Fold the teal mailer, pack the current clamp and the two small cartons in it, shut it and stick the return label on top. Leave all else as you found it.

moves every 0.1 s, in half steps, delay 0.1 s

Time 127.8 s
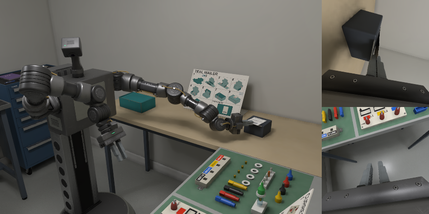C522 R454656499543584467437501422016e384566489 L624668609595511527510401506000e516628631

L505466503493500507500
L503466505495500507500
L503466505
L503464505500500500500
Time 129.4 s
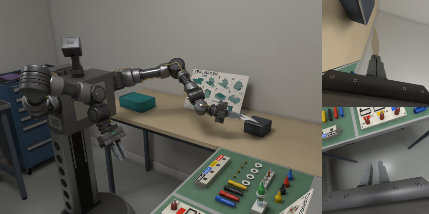C522 R454656499543584467437501422016e384566488 L596651588592518466518402499000e520600667

L387472419498568498500e496524580
L387472419498570498500e498546568
L388474423498568498500e497552556
L385474426497568496500e497538537
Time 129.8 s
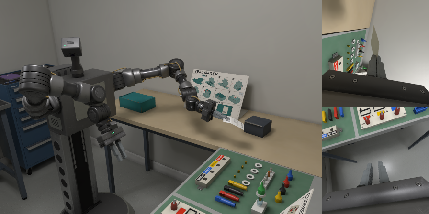C522 R454656499543584467437501422016e384566488 L572645571565517426516402491000e519607681

L381476427497568495500e500514508
L386476434497564495500
L396480440497558496500
L426486458498542498500
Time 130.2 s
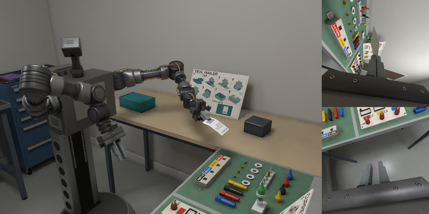C522 R454656499543584467437501422016e384566488 L548641556526514404508401488000e519608681

L466494483
L491498498500506500500
hold
hold
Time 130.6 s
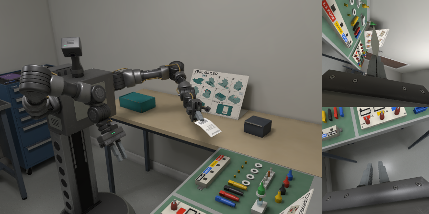C522 R454656499543584467437501422016e384566489 L544640554518514403506401487000e520608680

B500500502
B499500507
L500500500 B498500516
B497500525
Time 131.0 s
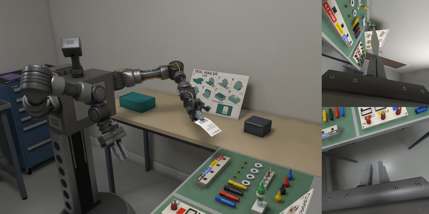C522 R456656501544584468439502421016e387566489 L545640558520514403507401487000e518608683

R501498504 L501500504 B496500532
L501500504 B495500539
B494500546
R500500502 B493500552
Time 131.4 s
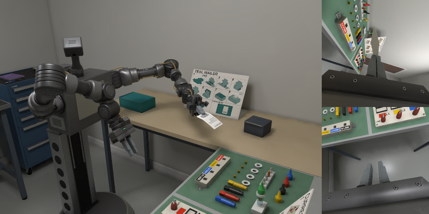C522 R470656515548584474450502413016e401566493 L550640584533514407508401488000e508608701

L498498502 B492500558
B492500564
R500498502 L501500504 B492499568
L500500502 B491499572
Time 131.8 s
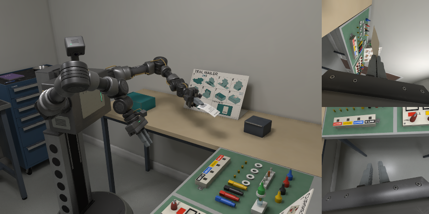C522 R485656535552584483466501406016e422566503 L551640617548514414510401490000e487608728

B490499575
B490499577
L498498500 B489499580
B489499582
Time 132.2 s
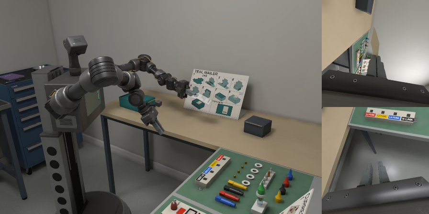C522 R499656571554584497492501400016e445566520 L542640667570514430513401493000e455608754

L498500500500498500500 B490499582
B490499581
B489499581
B490499579
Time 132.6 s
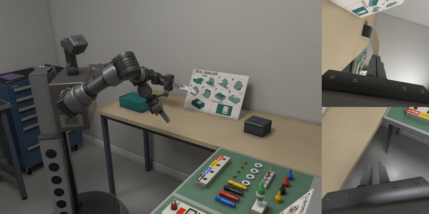C522 R504656602554584509514501401016e464566544 L524640705584514447514401496000e415608773

B490499576
B491499571
B491499568
B492499563
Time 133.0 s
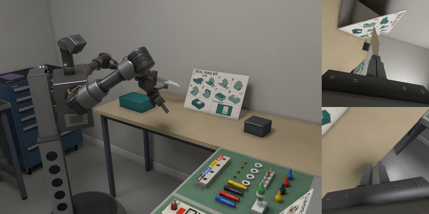C522 R502656634550584521536501407016e476566569 L498640739594514468514401499000e376608780

B493499558
L502498498 B493499553
B494500547
R500500498 B495500539
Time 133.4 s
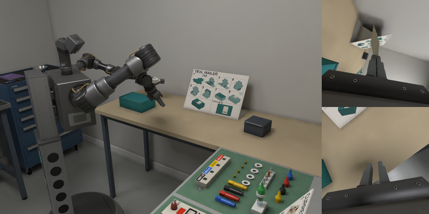C522 R494656659546584530552501415016e481566588 L472640761598514485514401502000e348608780

B496500533
L502500498 B497500526
R502500498 L502500498 B498500517
L504500497500502500500 B499500510
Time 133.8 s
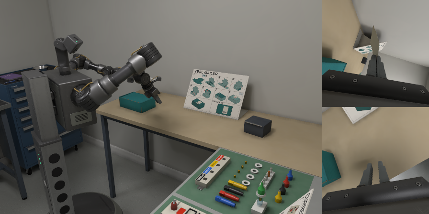C522 R491656667544584533558501418016e482566597 L461640768599514491514401503000e334608779

R502500498 B499500506
R502500498 B499500514
L500500500 B498500529
R496498503 L495500503 B496500545
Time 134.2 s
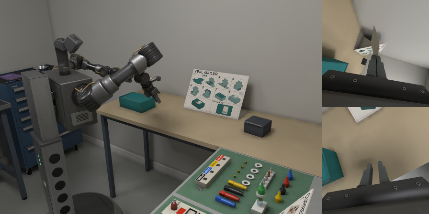C522 R489656673542584535562502422016e483566603 L455640772599514495514401503000e326608777

R495498505 L491500506 B495499556
B494499565
R498500500 B494499567
R500500500 B494499567
